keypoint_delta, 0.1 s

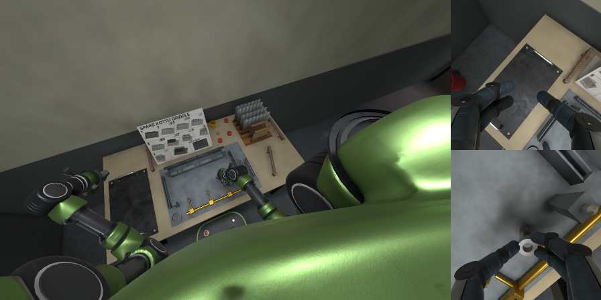R -1 930 282, 0 100 0, 93 0 -37, 15, tips 0 -17 145, 12 15 146, -12 17 146. L -556 647 187, -40 90 18, 53 7 85, 30, tips 0 24 146, 12 -23 147, -12 -23 147. Base. Camera 1004, 0 88 48, 100 0 0

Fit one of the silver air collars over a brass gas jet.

R500502499514499494486499505t500509497i500493498m500492497 L500500501502501503497500496t500500500i500500499m500500499 B500500500
